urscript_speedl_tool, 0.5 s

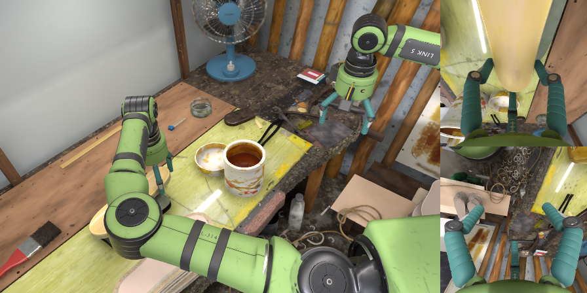R 285 554 648, 0 100 0, -100 0 -7, 102. L -195 679 585, 0 100 0, -98 0 19, 74. Camera 754, -3 70 72, 100 5 0

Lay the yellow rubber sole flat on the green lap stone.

speedl(in_tool([0.000, 0.000, 0.000, 0.00, 0.00, 0.00]), a=5) # right
rq_move(0) # right
speedl(in_tool([-0.002, 0.017, 0.013, -0.01, 0.01, -0.02]), a=5) # left
rq_move(78) # left
